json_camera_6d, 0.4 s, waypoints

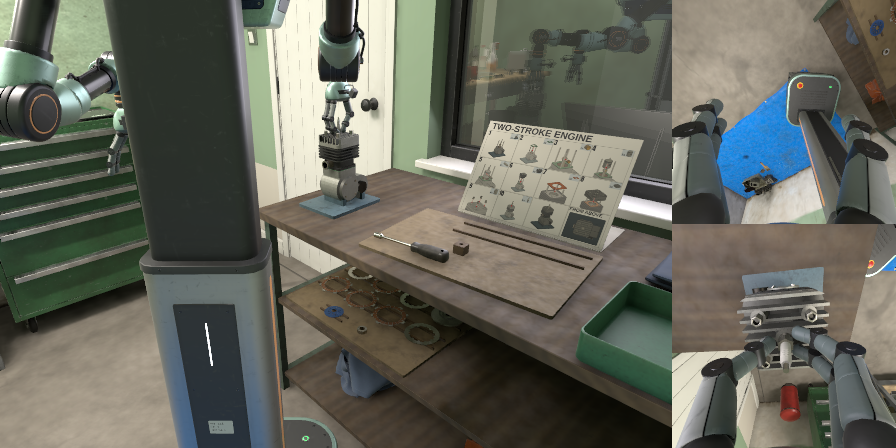R 10 -299 1419, 2 91 41, -75 28 -60, 17, tips 0 -18 145, 12 17 146, -12 17 147. L -474 -138 1105, 3 92 39, 100 -2 -3, 126, tips 0 75 145, 12 -74 147, -12 -74 147. Base. Camera 540, -2 -92 -40
{"right": {"position": [0.010, -0.299, 1.419], "rotation": [0.661, 0.293, -0.691, -0.751, 0.280, -0.599], "gripper": 0.017, "thumb": [0.000, -0.018, 0.145], "index": [0.012, 0.017, 0.146], "middle": [-0.012, 0.017, 0.147]}, "left": {"position": [-0.474, -0.138, 1.105], "rotation": [0.020, -0.395, 0.919, 0.999, -0.018, -0.029], "gripper": 0.126, "thumb": [0.000, 0.075, 0.145], "index": [0.012, -0.074, 0.147], "middle": [-0.012, -0.074, 0.147]}, "base": [0.000, 0.000, 0.000]}

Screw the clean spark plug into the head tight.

{"right": {"position": [0.009, -0.300, 1.419], "rotation": [0.962, 0.088, -0.258, -0.272, 0.399, -0.876], "gripper": 0.007, "thumb": [0.000, -0.013, 0.145], "index": [0.012, 0.013, 0.146], "middle": [-0.012, 0.011, 0.146]}, "left": {"position": [-0.474, -0.138, 1.105], "rotation": [0.021, -0.394, 0.919, 0.999, -0.019, -0.030], "gripper": 0.126, "thumb": [0.000, 0.075, 0.145], "index": [0.012, -0.074, 0.147], "middle": [-0.012, -0.074, 0.147]}, "base": [0.000, 0.000, 0.000]}
